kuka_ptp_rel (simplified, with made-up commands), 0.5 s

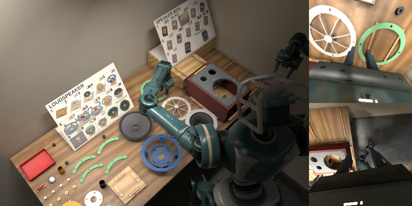R joints 139 53 -119 103 -60 97 89, 412 -270 313, -1 -1 -100, -71 -71 1, 56. L joints 89 42 -100 69 94 -79 -27, 566 300 66, 0 -1 -100, 81 58 0, 31. Torso joints 379. Base. Camera -495 493 1430, 58 -7 -81, -13 -99 0

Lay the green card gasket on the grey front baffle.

L: PTP_REL {A1 -2.77, A2 -0.41, A3 -0.08, A4 -1.02, A5 -1.06, A6 2.48, A7 -0.39}
